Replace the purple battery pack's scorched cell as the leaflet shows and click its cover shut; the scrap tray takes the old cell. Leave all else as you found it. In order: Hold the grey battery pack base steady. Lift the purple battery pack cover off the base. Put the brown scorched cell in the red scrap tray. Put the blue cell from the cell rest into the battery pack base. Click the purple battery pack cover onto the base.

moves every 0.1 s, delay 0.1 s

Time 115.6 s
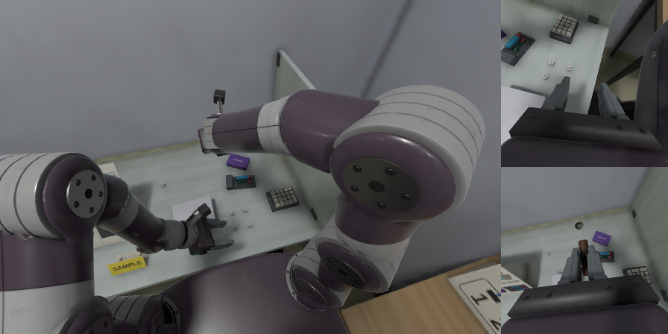C553 R476611358482571568597500526017e532536277 L483661306565571528539500408054e446552277

hold
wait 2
R501499499
L501499499
R501499499
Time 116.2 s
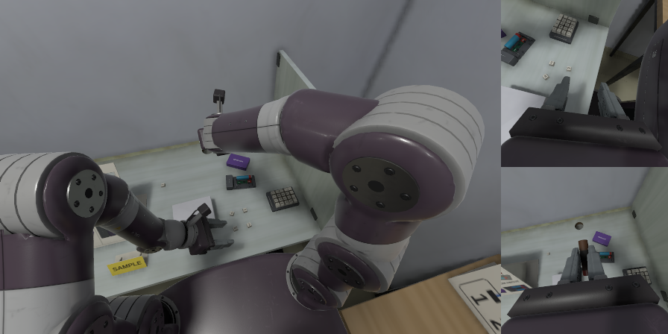C553 R477611358481571568597500526017e532536277 L483661306565571527539500408054e446552277

hold
L500500500
hold
B500502500
B500510501
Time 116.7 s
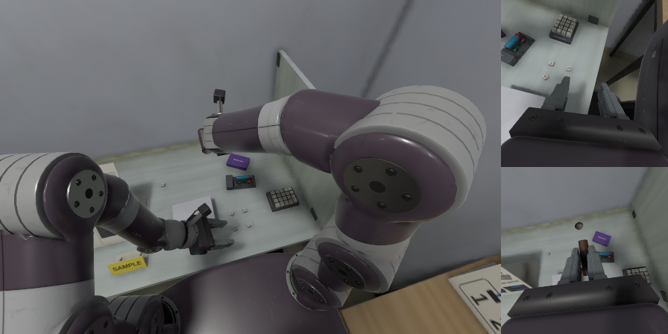C553 R477611358481571568597500526017e531536277 L483661306565571527539500408054e445552277

B500521502
B500533503
B499542503
B499551504
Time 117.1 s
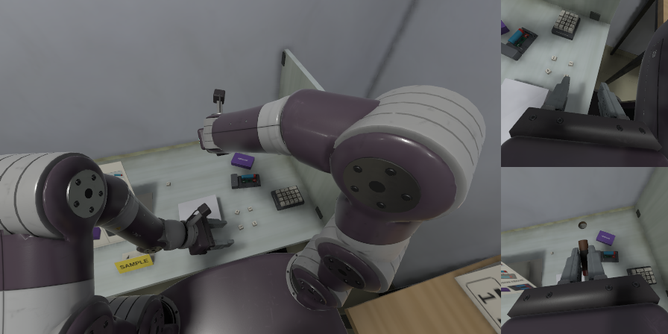C553 R476611358481571568597500526017e528536276 L482661306565571527539500408054e442552276

B499558505
B500563505
B500565506
B499567506
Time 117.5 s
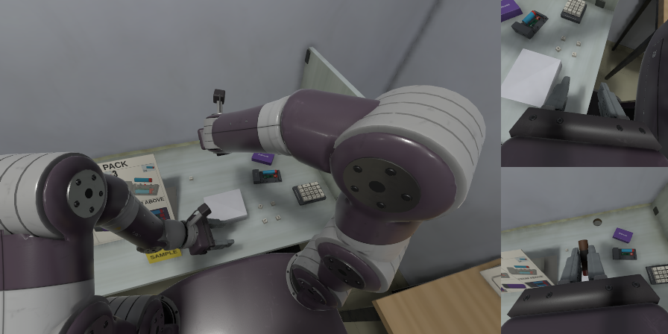C553 R477611358481571568597500526017e528536276 L483661306565571527539500408054e442552276

B499566505
B499563505
B499559505
B499552505
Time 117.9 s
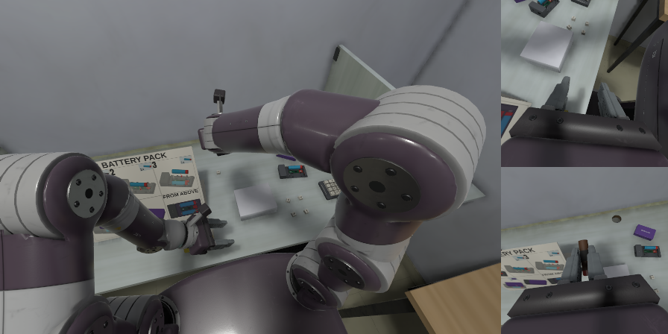C553 R477611358482571568597500526017e529536276 L483661306565571527539500408054e443552276

B500543504
B500534503
B500524502
B500512501
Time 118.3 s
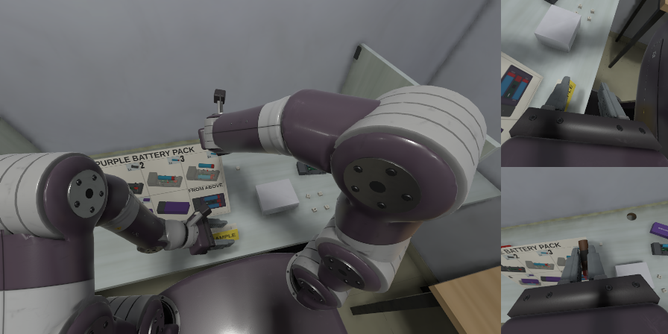C553 R477611358482571568597500526017e532536277 L484661306565571527539500408054e446552277

B501506501
B503511502
B507522505
B511534508
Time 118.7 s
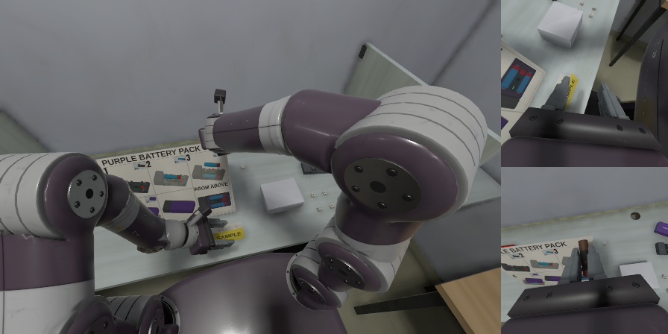C553 R476611358481570568597501526017e528536277 L482661306565571527539500408054e441552277

B514544510
B516552512
B518557513
B519561514
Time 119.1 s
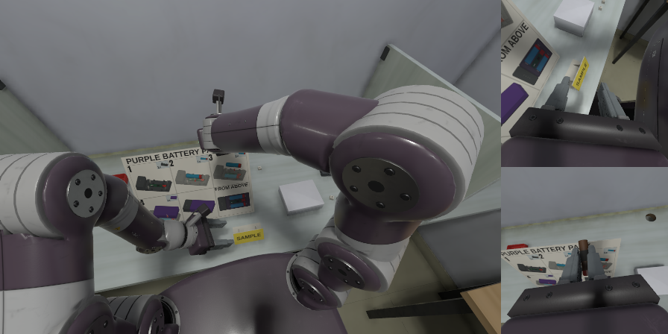C553 R476611358481571568597500526017e528536277 L483661306565571527539500408054e442552277

B520563515
B519562514
B518559513
B517553512
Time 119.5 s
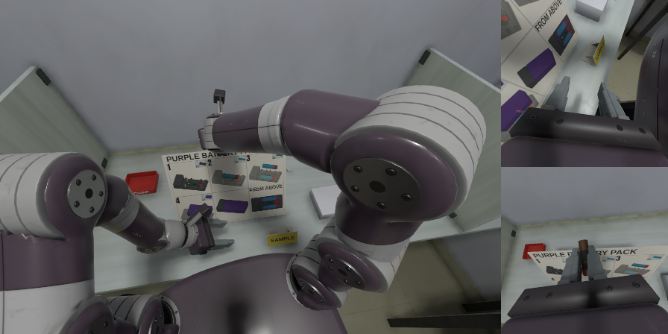C553 R477611358482571568597500526017e529536277 L483661306565571527539500408054e443552276

B515545511
B511537509
B508526506
B505515503
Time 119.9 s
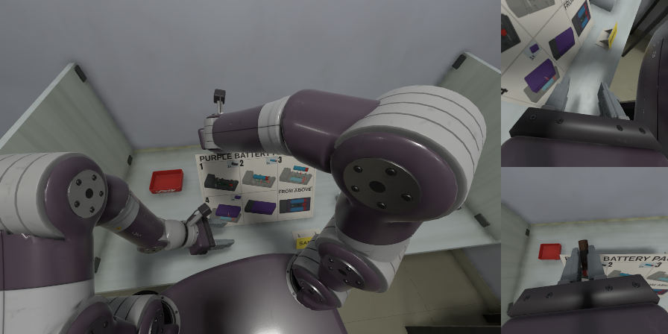C553 R477611358482571568597500526017e532536277 L484661306565571527539500408054e446552276

hold
hold
B500500500
B501502501
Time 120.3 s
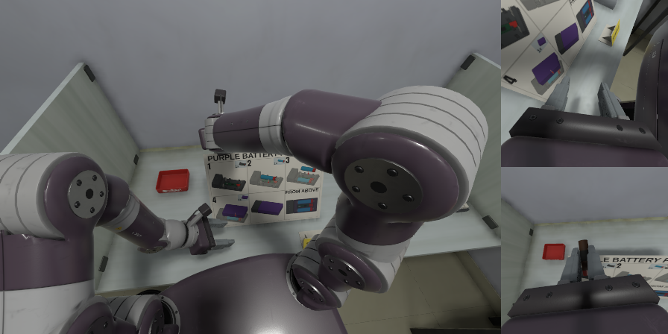C553 R477611358481571568597500526017e531536277 L483661306565571527539500408054e445552277

B501504501
B501505501
B502505501
B502505501
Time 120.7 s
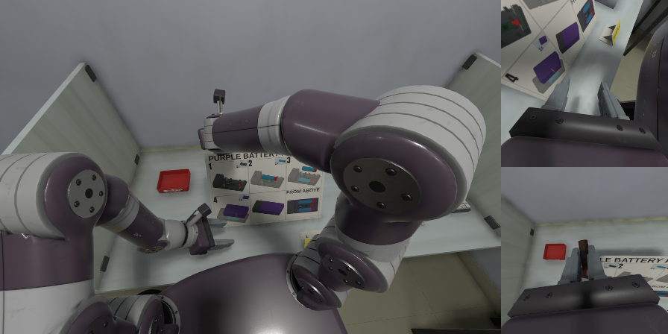C553 R477611358482571568597500526017e532536277 L483661306565571527539500408054e446552277

B502506502
B502507502
B503508502
B503509502
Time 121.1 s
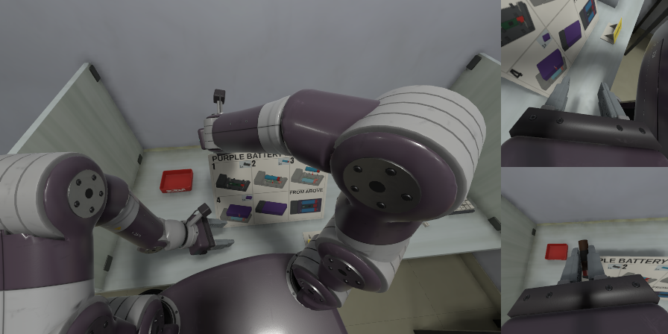C553 R477611358481571568597500526017e531536277 L483661306565571527539500408054e445552277

B503509502
B503509502
B503510502
B503510502
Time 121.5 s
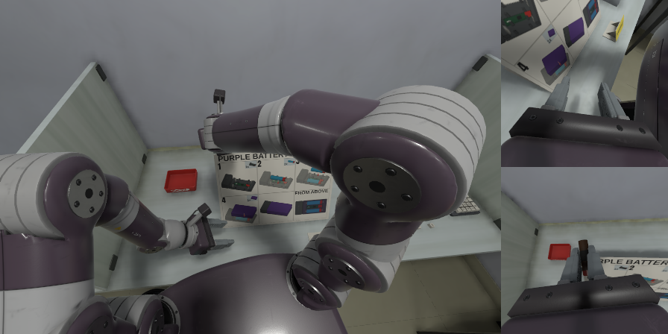C553 R477611358481571568597500526017e531536277 L483661306565571527539500408054e445552277

B503510502
B503510503
B503511503
B504511502
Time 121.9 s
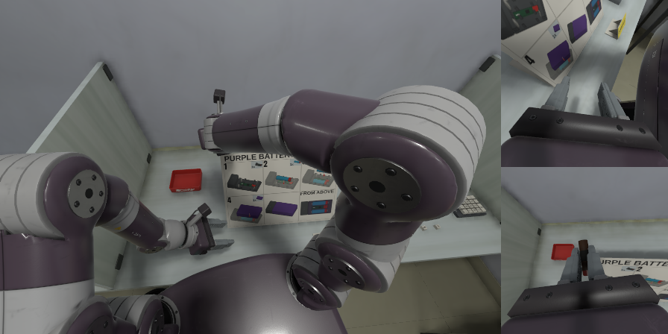C553 R477611358481571568597500526017e531536277 L483661306565571527539500408054e445552277

B504510502
B503509502
B503510502
B503510502
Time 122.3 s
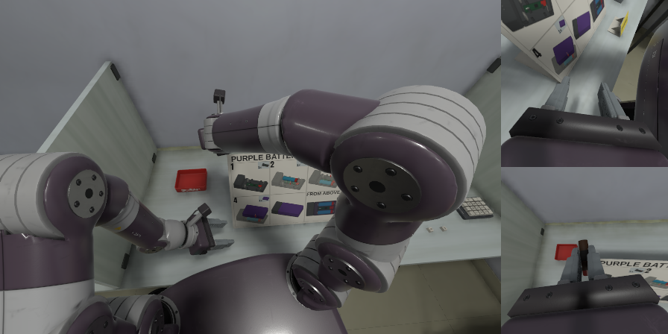C553 R477611358481571568597500526017e531536277 L483661306565571527539500408054e445552277

B503509502
B503508502
B502508502
B502507502
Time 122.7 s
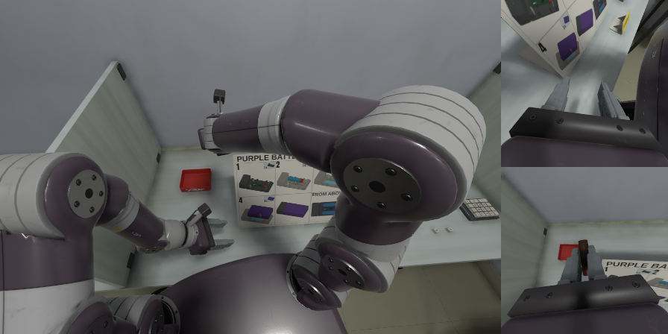C553 R477611358481571568597500526017e531536277 L483661306565571527539500408054e445552277

B502506502
B502506502
B502506501
B502504501
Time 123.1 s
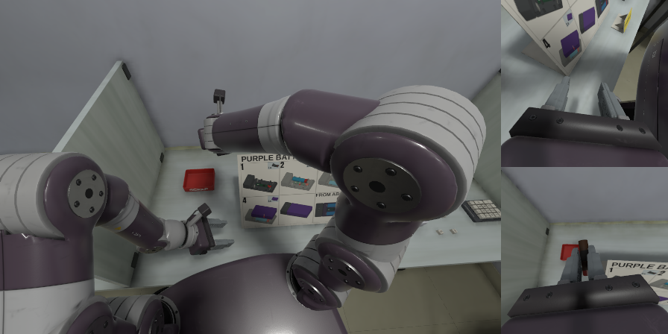C553 R477611358481571568597500526017e531536277 L483661306565571527539500408054e445552277

B501503501
B501503500
hold
hold
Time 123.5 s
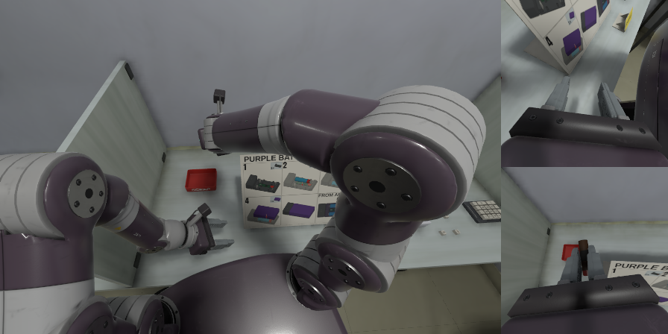C553 R477611358481571568597500526017e532536277 L483661306565571527539500408054e445552277

hold
hold
hold
hold
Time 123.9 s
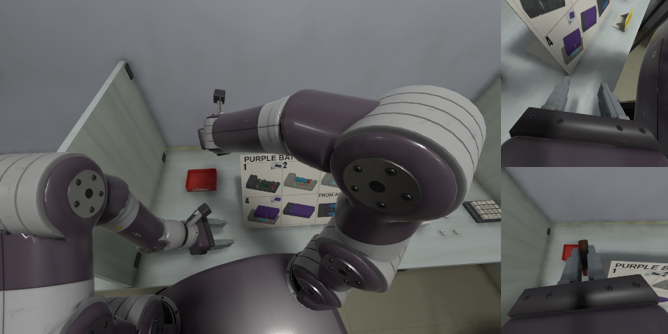C553 R477611358481571568597500526017e532536277 L483661306565571527539500408054e446552277

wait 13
R494508504499500500500
R486517508498500500500
R479527513497500499500
R475534516497500499500
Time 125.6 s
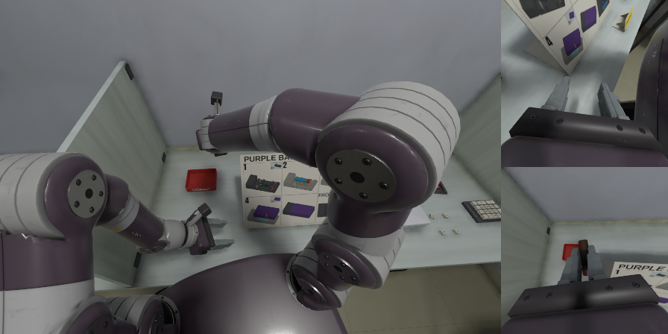C553 R473616361482572567597500526017e524538284 L483661306565571528539500408054e445552277

R474538516497500499500
R475539515497500500500
R476539513496500500500
R478541512496500500500
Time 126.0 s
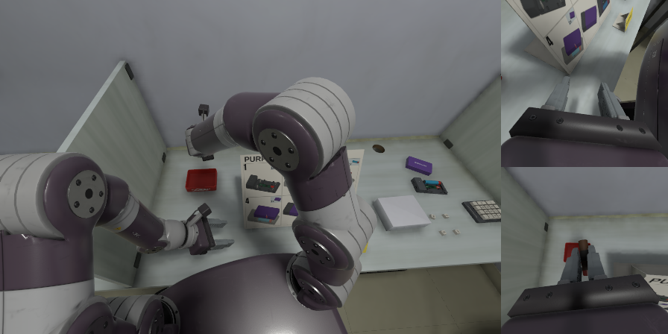C553 R462633368484576562597500525017e510546297 L483661306565571528539500408054e446552277

R478541512497500500500
R479542511497500499500
R480543510497501499500
R482544509497501500500
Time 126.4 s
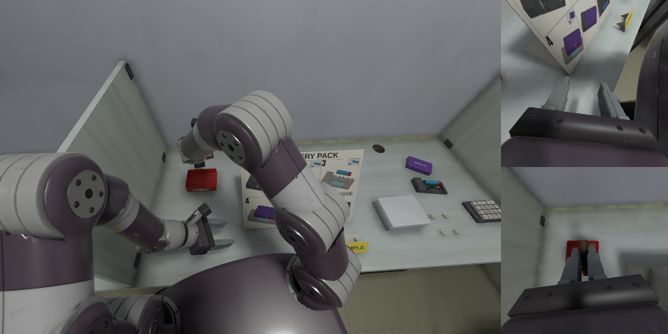C553 R453652373486580558597500524017e497559307 L483661306565571528539500408054e446552276

R483545508497500500500
R485543507497500500500
R488536505497500500500
R491527503498500500500
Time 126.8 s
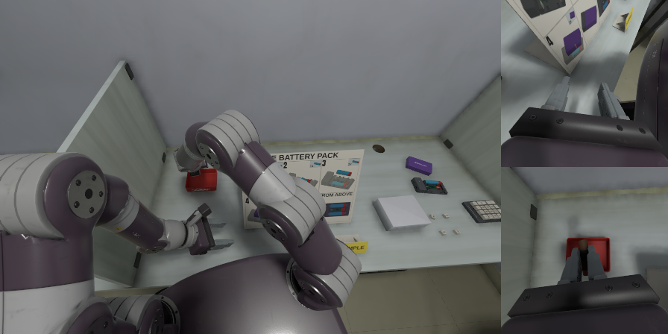C553 R446671376487583554597500523017e489573315 L483661306565571527539500408054e446552276

R495515501
hold
hold
hold
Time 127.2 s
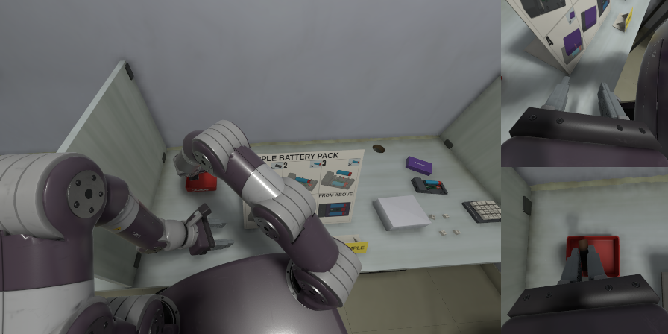C553 R444676377487584553597500523017e487577316 L483661306565571527539500408054e446552276

R504511503
R508522506
R508526506
R505523503
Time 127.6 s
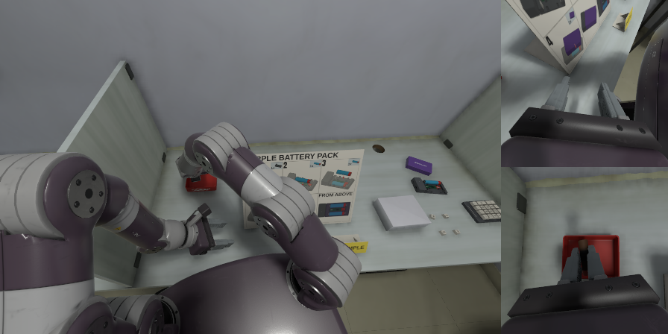C553 R446683379487584552597500523017e486582319 L483661306565571527539500408054e446552277

R502521500
R501518500
R501514499
R501510499500500500510
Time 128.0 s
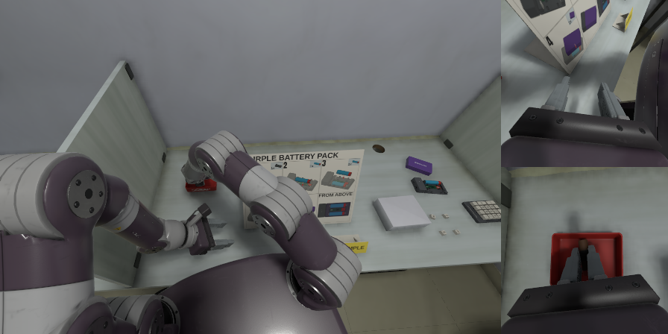C553 R446692380487584552597500523017e485589320 L483661306565571527539500408054e446552276

hold
R501501499
hold
hold
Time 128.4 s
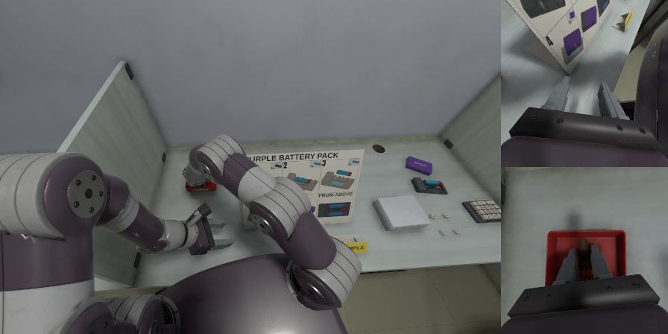C553 R446694379487584553597500523027e485590321 L483661306565571527539500408054e446552276

hold
R501484499
R501468499500500500503
R504458498501500500500
R509455496502500500506
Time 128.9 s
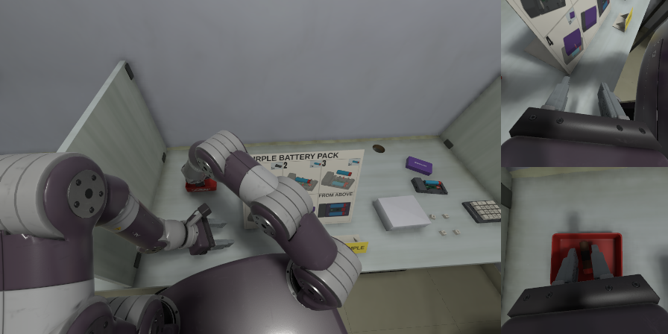C553 R447686379487584553597500523030e487581318 L483661306565571527539500408054e446552276

R514452493503500501500
R518449491503500501506
R521449489503500501500
R523450488503500500506
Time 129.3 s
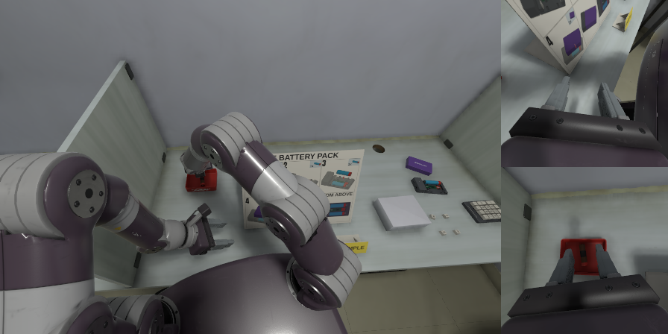C553 R452665377486581556597501524042e496564311 L483661306565571527539500408054e446552277

R524451487504500500500
R526452486504500501507
R527454484503500501500
R528455482503500500500
